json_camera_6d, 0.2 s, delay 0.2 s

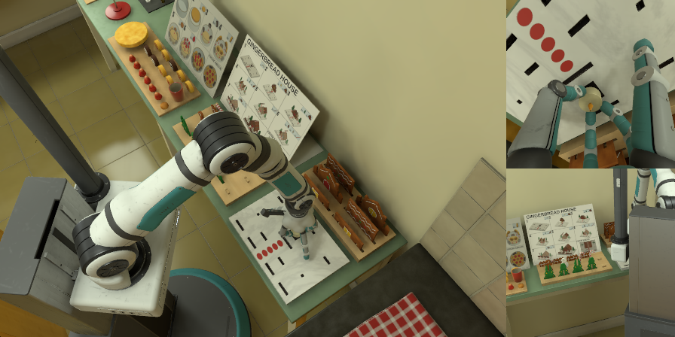R 141 194 1409, 6 50 86, 84 -49 23, 32, tips 0 -25 146, 96 -31 142, 14 19 146, -14 19 146, -89 -29 145. Base. Camera 1370, -6 -50 -86
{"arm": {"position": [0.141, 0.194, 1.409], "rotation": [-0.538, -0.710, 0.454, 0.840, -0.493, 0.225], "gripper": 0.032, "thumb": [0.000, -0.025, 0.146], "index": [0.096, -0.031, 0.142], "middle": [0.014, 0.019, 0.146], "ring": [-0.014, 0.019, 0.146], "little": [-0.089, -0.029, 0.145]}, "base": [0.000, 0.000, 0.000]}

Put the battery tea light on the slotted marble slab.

{"arm": {"position": [0.140, 0.194, 1.411], "rotation": [-0.538, -0.704, 0.464, 0.839, -0.500, 0.214], "gripper": 0.017, "thumb": [0.000, -0.015, 0.141], "index": [0.096, -0.031, 0.143], "middle": [0.008, 0.012, 0.143], "ring": [-0.008, 0.012, 0.143], "little": [-0.089, -0.029, 0.146]}, "base": [0.000, 0.000, 0.000]}
